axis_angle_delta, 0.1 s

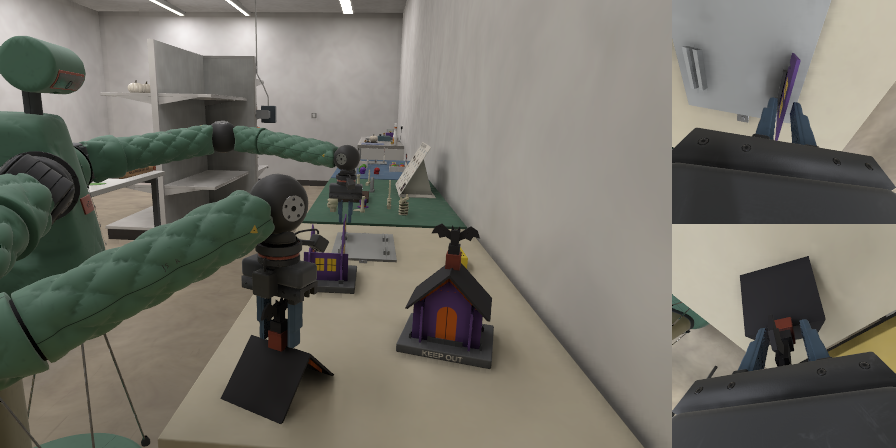R 478 -673 93, 0 0 -100, 62 -79 0, 44. L 921 114 74, 0 0 -100, -90 44 0, 20. Camera 306 -1328 435, 36 90 -24, 93 -37 2

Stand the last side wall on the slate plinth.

right position: 0.0 0.0 0.0
left position: 0.0 0.0 0.0; rotation: 1.00 -0.06 -0.03 0.3; gripper: 0.0
